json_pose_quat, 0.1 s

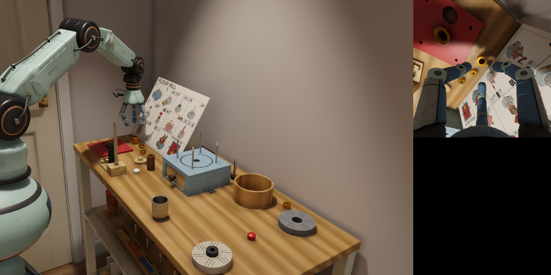R 519 344 103, 0 0 -100, 100 4 0, 46, tips 0 -31 146, 27 15 147, -27 15 147. Base. Camera -110 -1091 641, 54 76 -36, 82 -56 5
{"arm": {"position": [0.519, 0.344, 0.103], "rotation": [0.002, 0.694, 0.720, 0.000], "gripper": 0.046, "thumb": [0.000, -0.031, 0.146], "index": [0.027, 0.015, 0.147], "middle": [-0.027, 0.015, 0.147]}, "base": [0.000, 0.000, 0.000]}

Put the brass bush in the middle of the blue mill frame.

{"arm": {"position": [0.519, 0.343, 0.096], "gripper": 0.045, "thumb": [0.000, -0.031, 0.147]}}
